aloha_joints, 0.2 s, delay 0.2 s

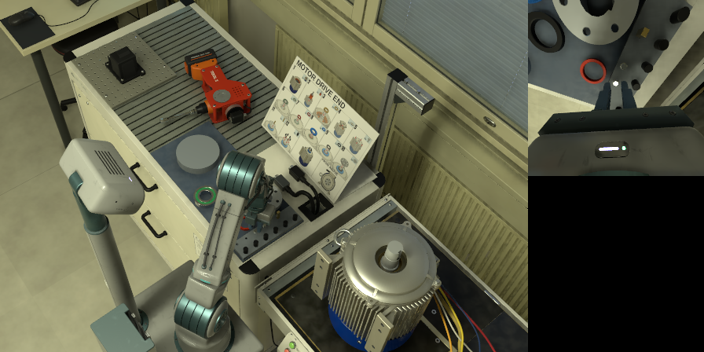R joints -23 30 10 125 -11 26 13, 406 210 55, 0 0 -100, 48 -88 0, 19. Torso joints 597. Base. Camera -273 -620 1798, 38 45 -81, 78 -63 2
[-0.403, 0.526, 0.166, 2.179, -0.190, 0.454, 0.223, 0.17, 0.597, 0.000, 0.000, 0.000]

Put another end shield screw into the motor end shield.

[-0.416, 0.566, 0.151, 2.179, -0.201, 0.415, 0.234, 0.17, 0.597, 0.000, 0.000, 0.000]
